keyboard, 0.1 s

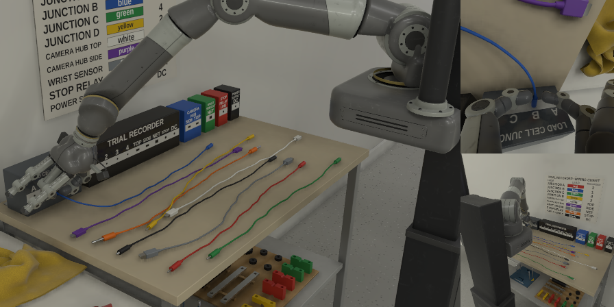R -413 714 1357, -46 89 6, -51 -21 -83, 14, tips 0 -20 158, 30 125 157, 0 17 160, -30 124 157. Base. Camera 761, 1 40 92, 100 -3 0

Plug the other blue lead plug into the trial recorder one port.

> d4 r7 s1 x1
